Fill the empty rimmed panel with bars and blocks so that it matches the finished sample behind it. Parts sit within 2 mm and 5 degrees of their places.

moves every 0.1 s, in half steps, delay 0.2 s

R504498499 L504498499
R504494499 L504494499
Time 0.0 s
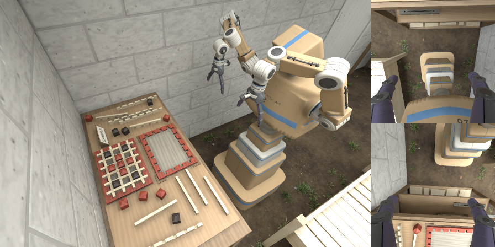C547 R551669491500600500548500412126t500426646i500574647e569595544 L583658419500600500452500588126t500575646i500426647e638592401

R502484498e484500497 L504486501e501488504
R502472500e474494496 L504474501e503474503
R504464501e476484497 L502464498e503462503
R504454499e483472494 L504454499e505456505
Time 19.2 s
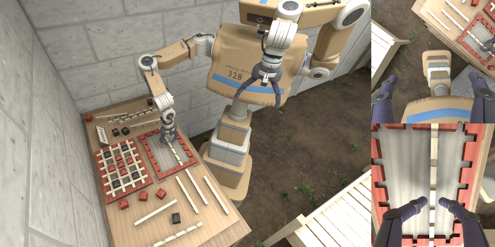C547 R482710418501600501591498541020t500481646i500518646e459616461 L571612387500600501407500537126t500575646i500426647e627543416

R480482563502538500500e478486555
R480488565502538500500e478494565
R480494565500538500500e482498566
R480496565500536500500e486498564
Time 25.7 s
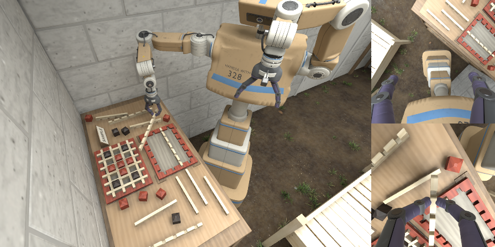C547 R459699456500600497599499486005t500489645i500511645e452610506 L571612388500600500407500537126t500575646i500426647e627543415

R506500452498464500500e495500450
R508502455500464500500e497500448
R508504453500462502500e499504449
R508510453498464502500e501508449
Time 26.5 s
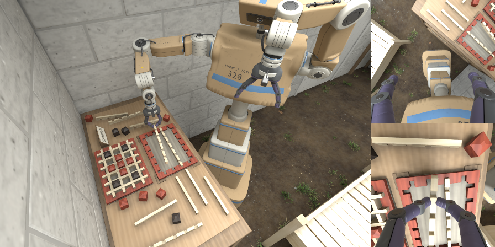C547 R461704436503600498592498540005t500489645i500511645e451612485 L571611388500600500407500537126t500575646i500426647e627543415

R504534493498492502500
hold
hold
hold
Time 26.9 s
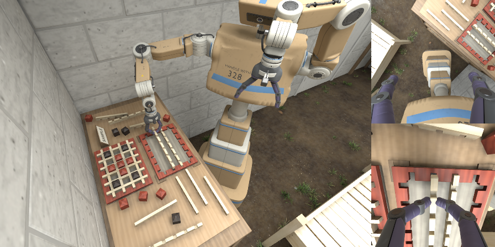C547 R461711433503600497588499547005t500489645i500511645e452615481 L571612388500600501407500537126t500575646i500426647e627543415

R504498501500502500500
R503504503
R502506502
R502506502
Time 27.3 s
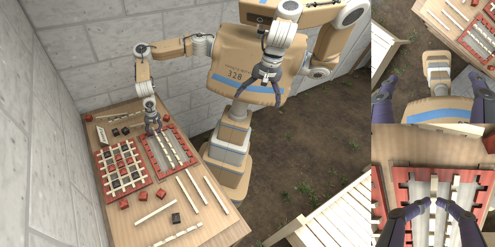C547 R461712433503600497589499546005t500489645i500511645e452615481 L571611388500600501407500537126t500575646i500426647e627543415

R502506502
R504508501
R504506501500500500500
R504502499
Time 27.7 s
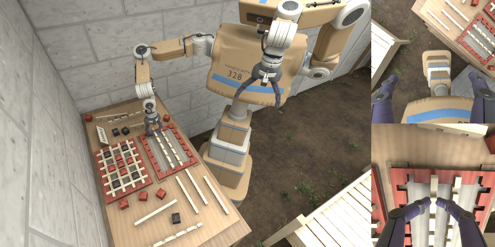C547 R461714433503600497589499546005t500489645i500511645e452616480 L571612388500600501407500537126t500575646i500426647e627543415

R504500499
R504500499
R502500498
R502504500
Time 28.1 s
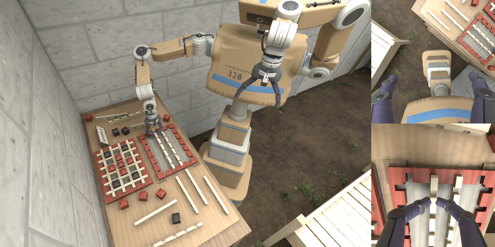C547 R461715432503600497589498546005t500489645i500511645e453617480 L571612388500600501407500537126t500575646i500426647e627543415

R502506502498500500500
R502506502
R502506502
R503508503
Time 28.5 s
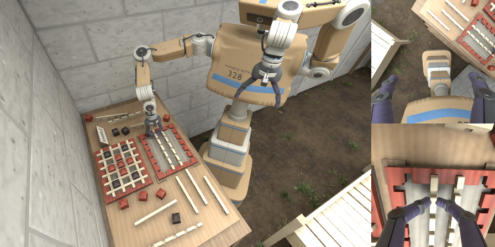C547 R461717432503600497589499546005t500489645i500511645e453618480 L571612388500600501407500537126t500575646i500426647e627543415

R503504503498500500500
hold
hold
Rt500514493i500478489
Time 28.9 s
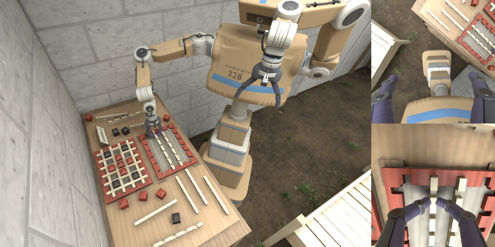C547 R461718433504600496589499546005t500489645i500511645e453618480 L571612388500600501407500537126t500575646i500426647e627543415

Rt500501499i500498499
Rt500498500i500502500
Rt500497500i500504500
Rt500497500
hold
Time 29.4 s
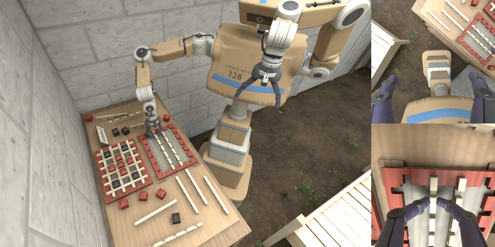C547 R461718433504600496589499546010t500487645i500513646e453618480 L571612388500600501407500537126t500575646i500426647e627543415

Ri500502500
R502496500t500498500i500502500
Rt500498501i500503501
Rt500498501
R502486500t500498501
R502464502
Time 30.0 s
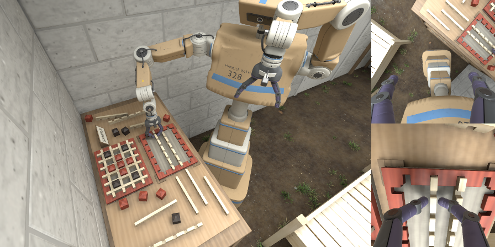C547 R461718433504600496589499546019t500482646i500517646e453618480 L571612388500600501407500537126t500575646i500426647e627543415

R496450507500506500500
R486448519502518500500
R475456531502528500500
R468466536502534500500
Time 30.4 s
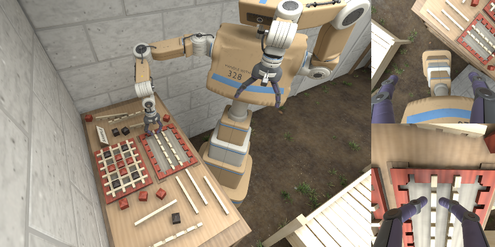C547 R459710434503600496591499540020t500481646i500518647e452615484 L571612388500600501407500537126t500575646i500426647e627543415

R465476539502538500500
R465484539502538500500
R464490541502538500500
R464494541502538500500
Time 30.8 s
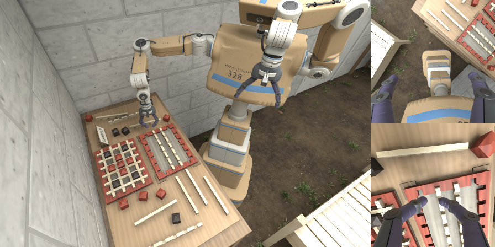C547 R452705442502600496599498515020t500481646i500518647e451612493 L571612388500600501407500537126t500575646i500426647e627543415

R463496539502538500500
R463496537502536500500
R465496539502538500500
R465496539502538502500
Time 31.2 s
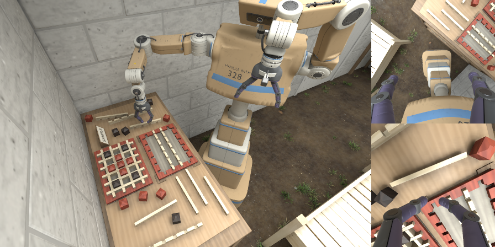C547 R443704451501600497599498487020t500481646i500518647e451611500 L571612388500600501407500537126t500575646i500426647e627543415

R465496539502536502500
R465496539500536500500
R465498539500538500500
R465498539502538500500
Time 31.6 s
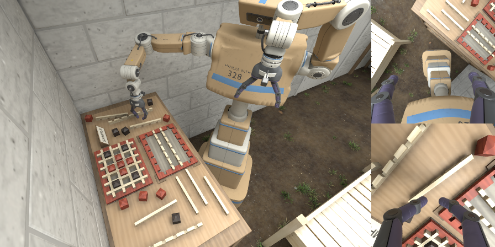C547 R435704459500600498591499460020t500481646i500518647e452610506 L571612388500600501407500537126t500575646i500426647e627543415

R465496539502536500500
R465496539502538500500
R465498539502538500500
R465500539502538500500
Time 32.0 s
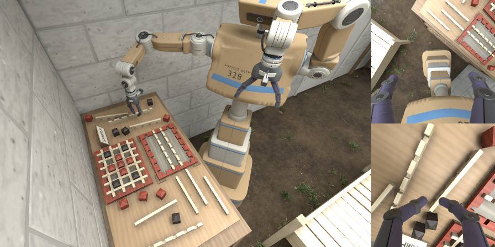C547 R427704468500600499577499436020t500481646i500518647e453610509 L571612388500600501407500537126t500575646i500426647e627543415

R467502538502536500500
R468502536500534500500
R473504529500528500500
R478508526502524500500
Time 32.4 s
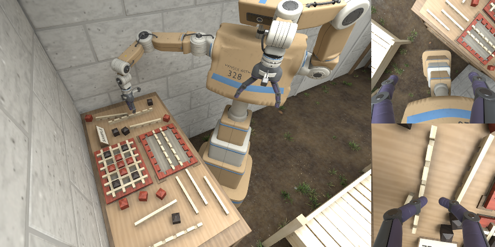C547 R419706476501600499557499418020t500481646i500518647e453610510 L571612388500600501407500537126t500575646i500426647e627543415

R488508518502516502500
R496502507
hold
R503496503500500500500
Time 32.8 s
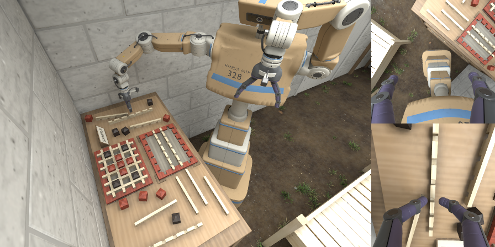C547 R415708479500600500546500411020t500481646i500518647e453611509 L571612388500600501407500537126t500575646i500426647e627543415

hold
hold
hold
R504510499
R504524499
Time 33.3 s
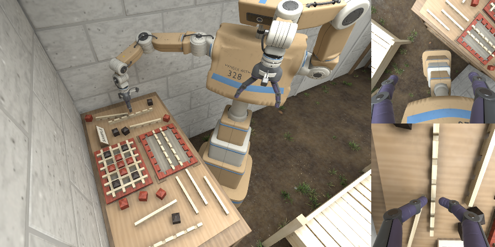C547 R415708480500600500546500411020t500481646i500518647e453611509 L571612388500600501407500537126t500575646i500426647e627543415

R504534501
R504540501
R504536501
R504526501
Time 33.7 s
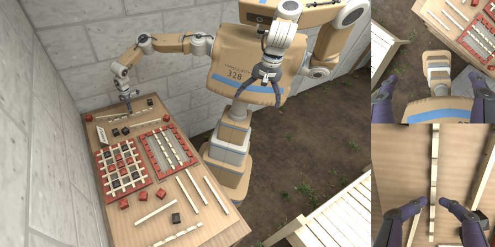C547 R415714479501600500546500411020t500481646i500518647e452614506 L571612388500600501407500537126t500575646i500426647e627543415

R502514500
R502506500500500502500
hold
hold
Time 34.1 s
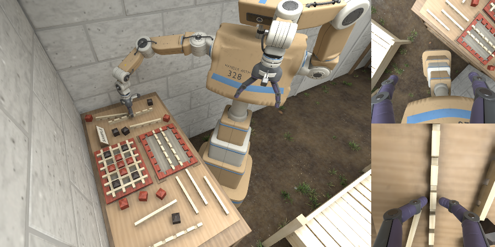C547 R415720479501600500546500411020t500481646i500518647e452616504 L571612388500600501407500537126t500575646i500426647e627543415

hold
Rt500505500i500495500
hold
Rt500505500i500495500
Rt500505500i500495500
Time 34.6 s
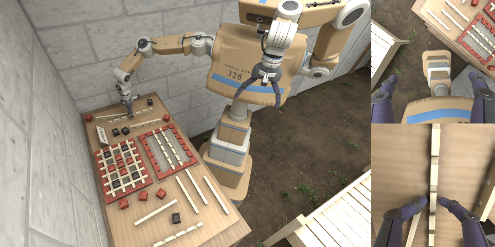C547 R415720479500600500546500411016t500484646i500516647e452616504 L571611388500600501407500537126t500575646i500426647e627543415

Rt500505500i500495500
Rt500503498i500495498
Rt500510495i500484493
Rt500517491i500475486
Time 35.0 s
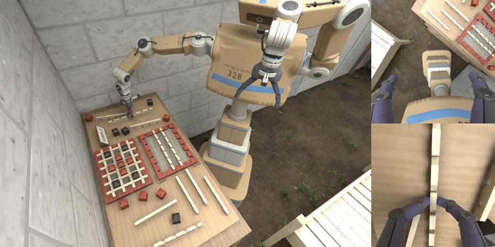C547 R415720479500600500546500411009t500488647i500513648e452616504 L571612388500600501407500537126t500575646i500426647e627543415

R504484501t500519491i500473485
R504462501t500519491i500473485
R504436501
R504418501
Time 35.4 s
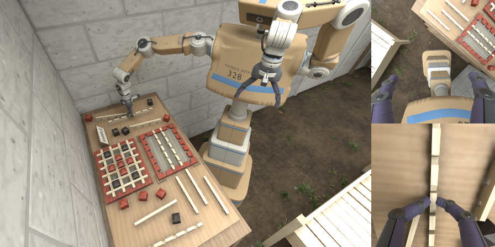C547 R415718479500600500546500411006t500489645i500511646e452614506 L570612388500600501407500537126t500575646i500426647e627543415

R514424485500490500500
R529458461500474500500
R541482443500464500500
R545492436500462500500
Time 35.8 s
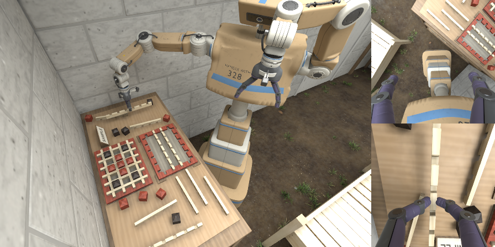C547 R417704477499600500550500413006t500489645i500511646e453610510 L571611388500600500407500537126t500575646i500426647e627543415

R545494436500462500500
R544496438498462498500
R544496438498462498500
R542496440498462500500
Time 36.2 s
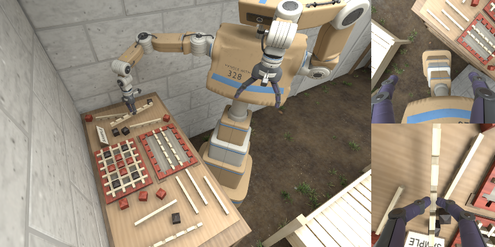C547 R426703463499600500573500431006t500489645i500511646e452611504 L571612387500600501407500537126t500575646i500426647e627543415

R542496438498462500500
R545496436500462500500
R544496438500462500500
R544498440498462500500
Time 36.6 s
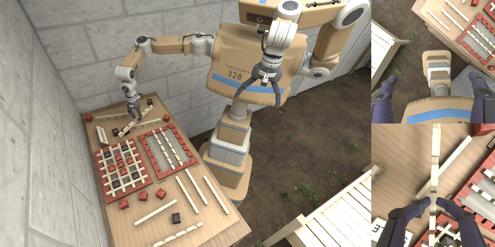C547 R434703449500600499589499454006t500489645i500511646e451613495 L571611388500600500407500537126t500575646i500426647e627543415

R542496440498464500500e504502446
R542496440500464500500e507498440
R542496440500462500500
R542496438498462500500
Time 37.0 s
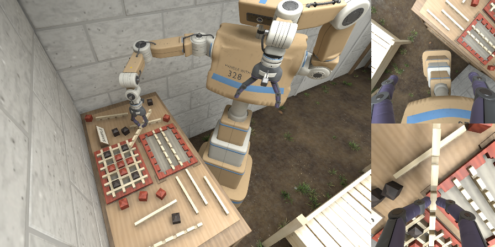C547 R443703435501600499598499481006t500489645i500511646e452613483 L571612388500600500407500537126t500575646i500426647e627543415

R542496440498464500500
R544498440498464500500e518490436
R544500440498462500500e522480429
R542500438500462500500
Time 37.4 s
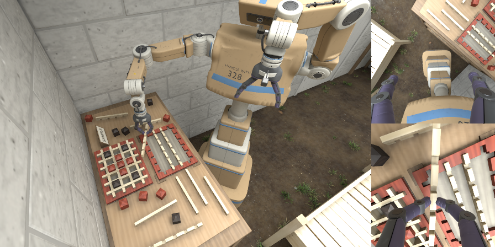C547 R451703422502600499600498509006t500489645i500511646e455613470 L571612388500600500407500537126t500575646i500426647e627543415

R542508442500464500500
R538518447498466500500
R532528458498472500500
R520538476500484502500
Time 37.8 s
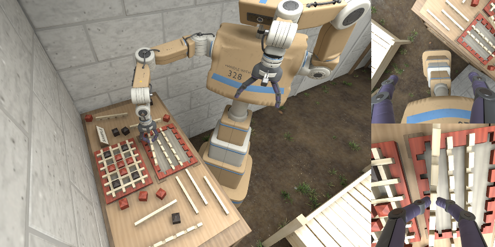C547 R461706407503600499592498540006t500489645i500511646e461613456 L571612387500600501407500537126t500575646i500426647e627543415

R508534492500494502500
hold
R503500503
hold
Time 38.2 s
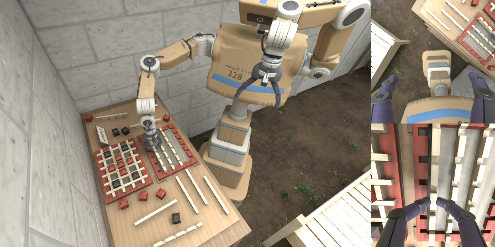C547 R463712403503600499589498546006t500489645i500511646e464617451 L571612387500600501407500537126t500575646i500426647e627543415

hold
R502498500
R503502503
R503506505
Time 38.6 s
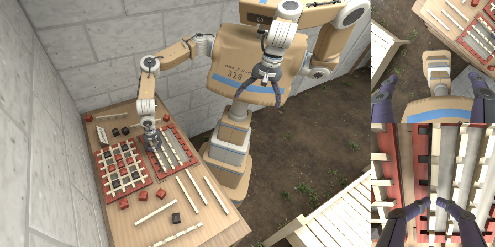C547 R463713403503600499589498546006t500489645i500511646e464617451 L571611388500600501407500537126t500575646i500426647e627543415

R503506503
R502506502
R502504502
R501502504
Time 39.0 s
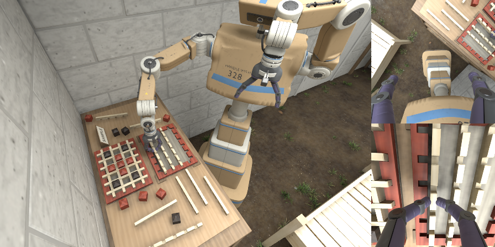C547 R463715403503600499589498546006t500489645i500511646e465618451 L571611388500600501407500537126t500575646i500426647e627543415

R503500507
hold
R502500502502500500500
R502502500
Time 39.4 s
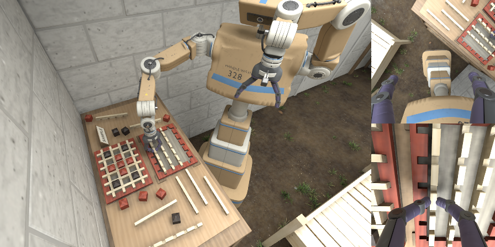C547 R463716404503600499589498546006t500489645i500511646e465618452 L571612388500600501407500537126t500575646i500426647e627543415

R504506501502500502500
R504506501503500503500
R504504501
R504500501
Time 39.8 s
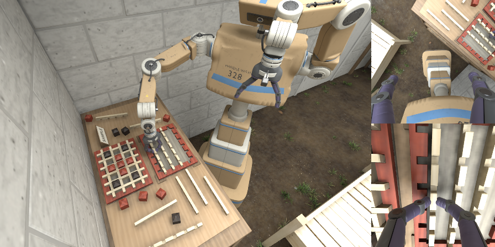C547 R463718404502600501589498546006t500489645i500511646e466620449 L571612388500600501407500537126t500575646i500426647e627543415

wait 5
R502498502
hold
hold
Rt500514493i500477488
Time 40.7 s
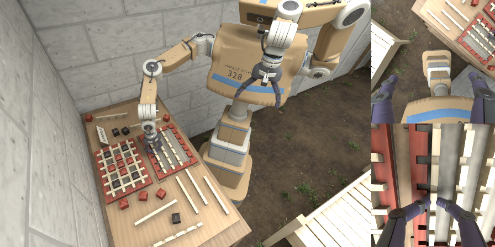C547 R463718404502600501589498546006t500489645i500511646e467620449 L571611388500600501407500537126t500575646i500426647e627543415

R503496503t500505498i500491497
Rt500499500i500501500
Rt500497500i500503500
Rt500495500i500504500
Rt500493500i500505499
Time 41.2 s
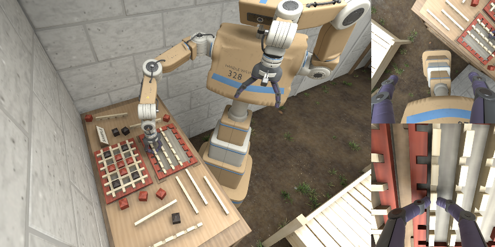C547 R463718404502600501589498546009t500488645i500513647e467620449 L571612388500600501407500537126t500575646i500426647e627543415

Rt500492501i500504500
Rt500492502
Rt500494501
Rt500495501
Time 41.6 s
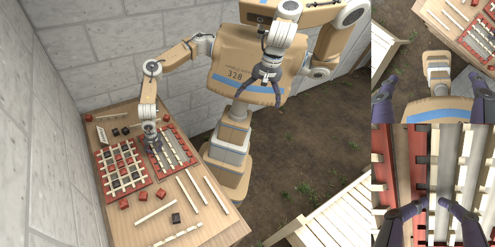C547 R463718404502600501589498546020t500482645i500518646e467620449 L571611388500600501407500537126t500575646i500426647e627543415

R502496502t500495501
R503480503t500497502
R510462502
R537456500t500503500
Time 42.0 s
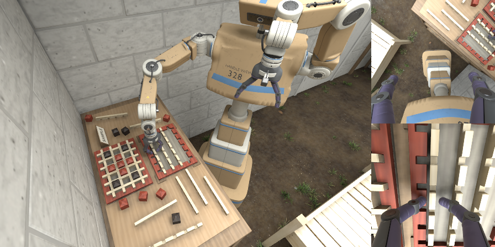C547 R463717404501600501589498546024t500477646i500518647e466619450 L571612387500600501407500537126t500575646i500426647e627543415

R567456500
R584456500500500502500t500503499
R593454498e513474478
R595454496e521456470
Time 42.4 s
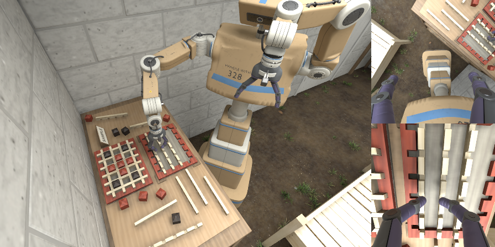C547 R474708404501600501589499546022t500480646i500518647e465615450 L571611388500600501407500537126t500575646i500426647e627543415

R597454499t500501500e529446463
R595454498500500500500e533452462
R595452498e539458462
R597454499e544460460
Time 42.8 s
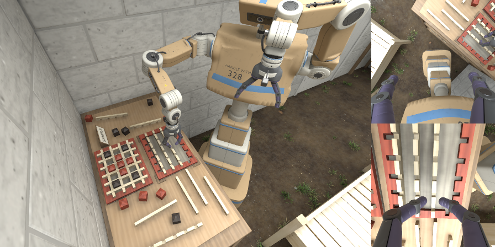C547 R494698402500600500589500546021t500481646i500518647e470605443 L571611387500600501407500537126t500575646i500426647e627543415

R595454498e545464463
R590458499e551464464
R584460500500500500500e554462467
R568466499
